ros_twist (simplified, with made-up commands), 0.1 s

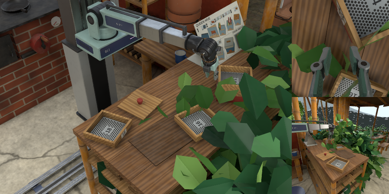R 740 152 988, -7 33 -94, 97 23 1, 34. Base. Camera 1552 -1043 2082, -56 50 -66, 69 72 -4

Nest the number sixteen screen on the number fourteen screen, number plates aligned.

twist: {linear: {x: 0.029, y: -0.220, z: -0.052}, angular: {x: -0.13, y: 0.04, z: -0.64}}
gripper: {position: 0.034}
cmd_vel: {linear: {x: 0.000, y: 0.000}, angular: {z: 0.00}}
